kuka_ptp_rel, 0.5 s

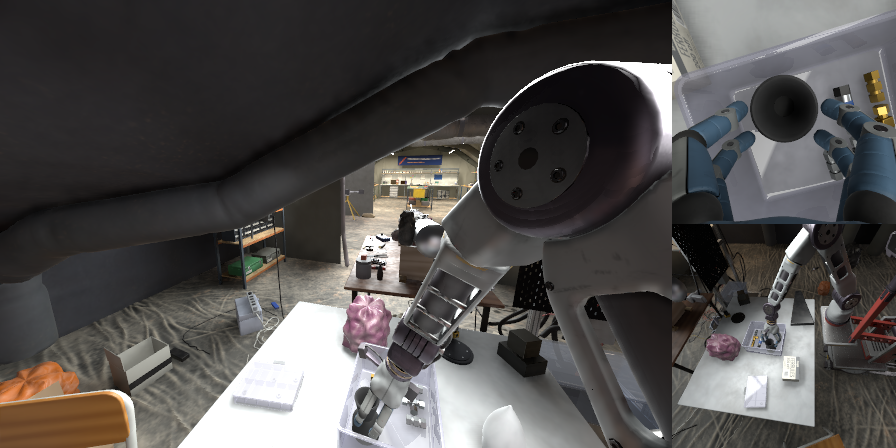R joints -19 28 123 42 22 0, 765 226 801, 11 31 -94, 94 -33 1, 74, tips 19 -44 147, 18 46 147, -18 41 147, -18 -41 147. Torso joints 310. Base. Camera 332 212 1336, 95 23 -21, 24 -97 0

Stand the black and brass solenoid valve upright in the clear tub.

PTP_REL {A1 -0.12, A2 -4.66, A3 -1.06, A4 -7.87, A5 4.44, A6 8.73}
GRIP(70.1)
SET_index({index_x 0.0, index_y -3.0, index_z 0.2})
SET_middle({middle_x 0.0, middle_y 1.2, middle_z 0.0})
SET_ring({ring_x 0.0, ring_y -1.2, ring_z 0.0})
